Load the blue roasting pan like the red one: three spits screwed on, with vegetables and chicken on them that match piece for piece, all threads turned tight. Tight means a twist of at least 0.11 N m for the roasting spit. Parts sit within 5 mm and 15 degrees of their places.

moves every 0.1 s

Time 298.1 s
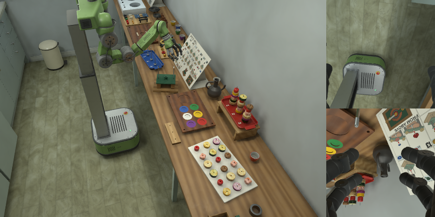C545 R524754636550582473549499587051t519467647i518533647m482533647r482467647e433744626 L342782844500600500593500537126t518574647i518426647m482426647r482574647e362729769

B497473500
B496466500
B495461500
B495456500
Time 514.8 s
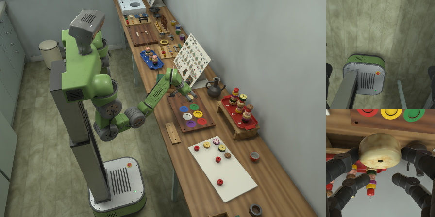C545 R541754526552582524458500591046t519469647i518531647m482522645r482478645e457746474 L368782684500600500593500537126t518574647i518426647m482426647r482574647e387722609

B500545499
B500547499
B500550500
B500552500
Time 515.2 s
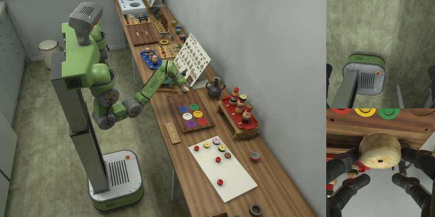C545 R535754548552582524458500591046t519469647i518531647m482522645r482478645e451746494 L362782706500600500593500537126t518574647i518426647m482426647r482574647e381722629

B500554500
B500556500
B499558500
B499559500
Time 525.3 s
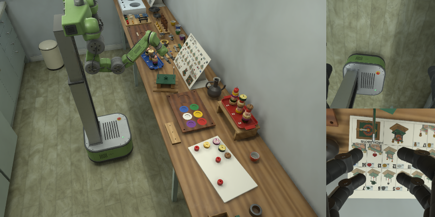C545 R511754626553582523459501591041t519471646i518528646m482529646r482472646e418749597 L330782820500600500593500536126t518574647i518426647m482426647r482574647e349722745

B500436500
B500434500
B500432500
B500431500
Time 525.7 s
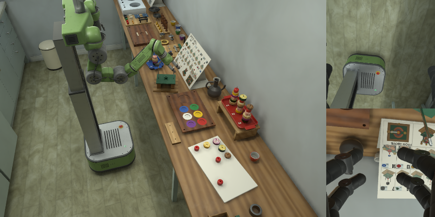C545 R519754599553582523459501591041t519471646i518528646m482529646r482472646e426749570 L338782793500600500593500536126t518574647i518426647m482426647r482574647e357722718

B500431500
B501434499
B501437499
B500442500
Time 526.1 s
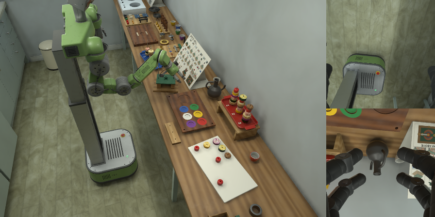C545 R527754570553582523459500591041t519471646i518528646m482529646r482472646e434749542 L346781764500600500593500536126t518574647i518426647m482426647r482574647e365722690

B500448500
B500455500
B500462500
B500470500
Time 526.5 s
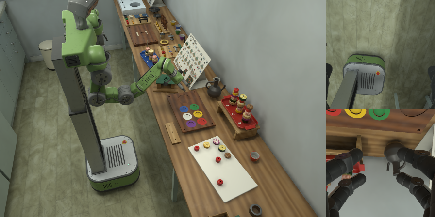C545 R532754550552582523459500591041t519471646i518528646m482529646r482472646e440749522 L352781745500600500593500536126t518574647i518426647m482426647r482574647e370722670

B500479500
B500489500
hold
hold
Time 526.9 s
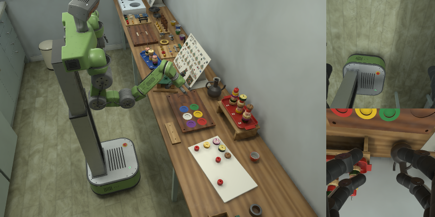C545 R534754544552582523459500591041t519471646i518528646m482529646r482472646e441749517 L354781739500600501593500536126t518574647i518426647m482426647r482574647e372722664

hold
hold
hold
hold
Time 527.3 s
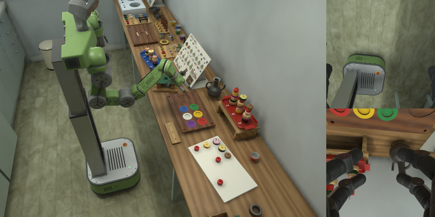C545 R533753546553582523459501591041t519471646i518528646m482529646r482472646e441749517 L353782740500600500593500536126t518574647i518426647m482426647r482574647e372722665

hold
hold
hold
R502507487
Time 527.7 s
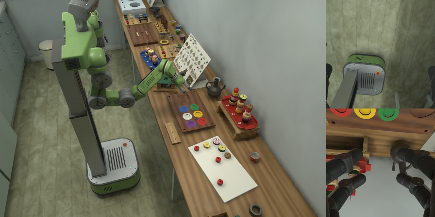C545 R534754545553582523459501591041t519471646i518528646m482529646r482472646e441749517 L353782740500600500593500536126t518574647i518426647m482426647r482574647e372722665

R505516472
R509525456
R511531446
R512535441
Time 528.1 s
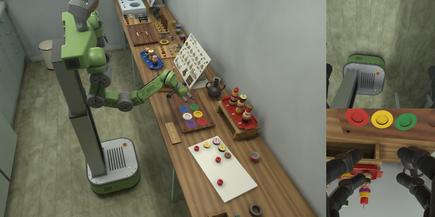C545 R537764529552582523459500591041t519471646i518528646m482529646r482472646e440754511 L353782740500600500593500536126t518574647i518426647m482426647r482574647e372722664

R512535441
R512534442
R513534441
R513535441
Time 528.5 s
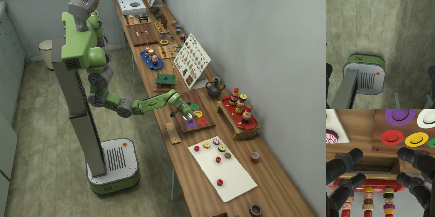C545 R542779503552582524459500591041t519471646i518528646m482529646r482472646e441758504 L353782740500600500593500536126t518574647i518426647m482426647r482574647e372722665

R513535440
R512535442
R511533445
R509525456
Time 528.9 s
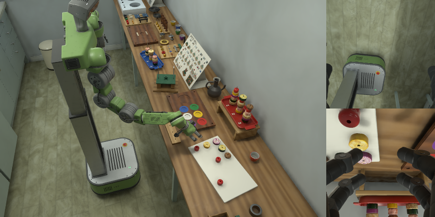C545 R547793482552582524459500591041t519471646i518528646m482529646r482472646e447760495 L353782740500600500593500536126t518574647i518426647m482426647r482574647e372722665

R506517469
R503508484499501500500
hold
hold
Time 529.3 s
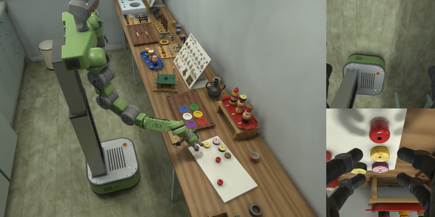C545 R549799470552582523459500591041t519471646i518528646m482529646r482472646e449760491 L353782739500600500593500536126t518574647i518426647m482426647r482574647e372722665

hold
hold
hold
R503507500
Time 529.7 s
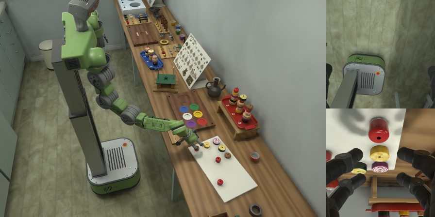C545 R549799470552582523460500591041t519471646i518528646m482529646r482472646e449760491 L353782740500600500593500536126t518574647i518426647m482426647r482574647e372722665

R507514501
R507519502
R504521501t500502500i500498500m500498500r500502500
R501520500t500507500i500492500m500492500r500508500
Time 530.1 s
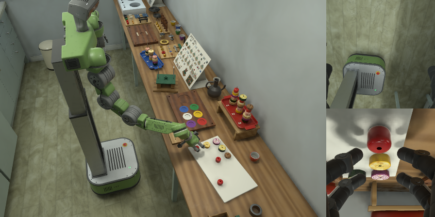C545 R552807471552582523459500591040t519472646i518528646m482529646r482472646e451761491 L353782740500600500593500536126t518574647i518426647m482426647r482574647e372722665

R500516499t500511500i500489500m500488500r500512500
R499509499t500503500i500499500m500498500r500501500
Rt500502499i500495498m500496498r500504498
Ri500493497m500497498r500503498
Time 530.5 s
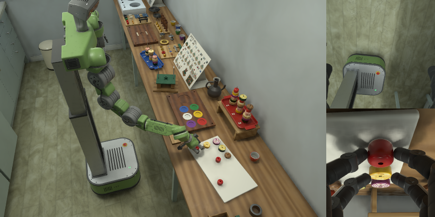C545 R552811471552582523460500591030t519478646i518523646m482521646r482479646e451762491 L353782740500600500593500536126t518574647i518426647m482426647r482574647e372722665

Rt500505499i500492498m500494499r500506499
hold
Ri500495499m500498500
R499498499i500494499
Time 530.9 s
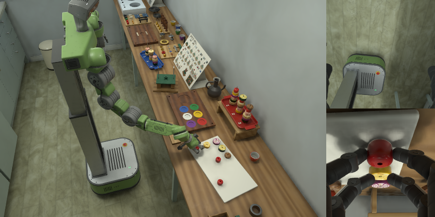C545 R552811471552582523460500591028t519478646i518521646m482516645r482484645e451763491 L353782740500600500593500536126t518574647i518426647m482426647r482574647e372722665

R499487499
R498474503
R493465519
R488462536
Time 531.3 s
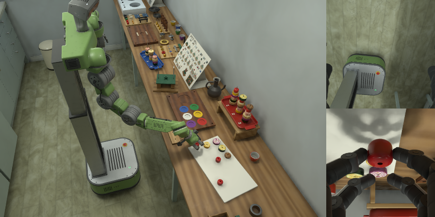C545 R551802475553582522460501592027t519478646i518521646m482516645r482485645e449761493 L353781739500600500593500536126t518574647i518426647m482426647r482574647e372722665

R484463548
R482467555
R481469557
R481469557
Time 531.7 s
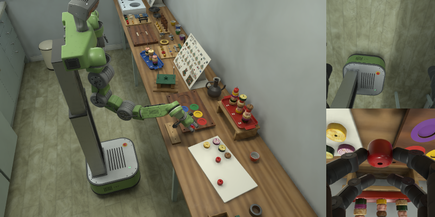C545 R544787498553582522460501592027t519478646i518521646m482516645r482485645e441761503 L353782740500600500593500536126t518574647i518426647m482426647r482574647e372722665

R481469557
R481470556
R481469556
R481469557
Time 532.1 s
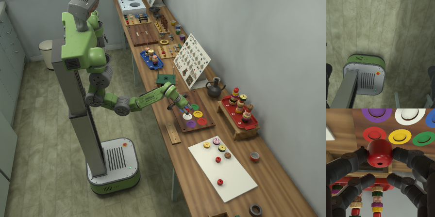C545 R537774522553582522460501592027t519478646i518521646m482516645r482485645e435758510 L353782740500600500593500536126t518574647i518426647m482426647r482574647e372722665

R481469558
R482469557
R482470554501500500500
R483473550
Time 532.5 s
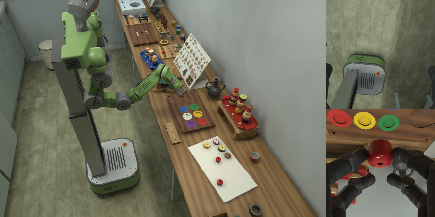C545 R530762544553582522460501592027t519478646i518521646m482516645r482485645e435753516 L353782740500600500593500536126t518574647i518426647m482426647r482574647e372722665

R487478539e508494515 Le500500500
R491485526e509498513
R495493512e505499507
Re501499502
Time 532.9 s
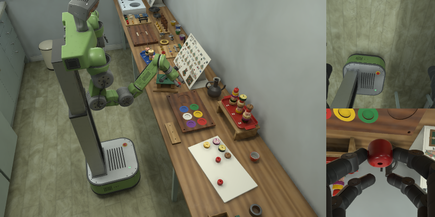C545 R525754560553582522460501592027t519478646i518521646m482516645r482485645e438751521 L353782740500600500593500536126t518574647i518426647m482426647r482574647e372723664

hold
R499499498
hold
B500504500
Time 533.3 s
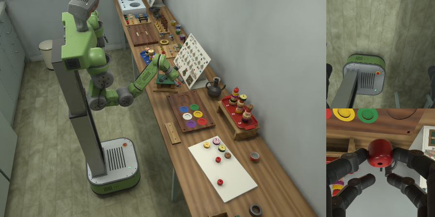C545 R525754560553582523460500592027t519478646i518521646m482516645r482485645e438751521 L353782740500600500593500536126t518574647i518426647m482426647r482574647e372722665

B500511500
B500519500
B500526500
B500533501
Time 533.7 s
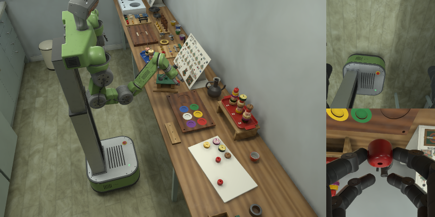C545 R524754566553582523460500592027t519478646i518521646m482516645r482485645e436751528 L352781746500600501593500536126t518574647i518426647m482426647r482574647e370722672

B500540501
R499499501 B499545500
B499549500
B500552501
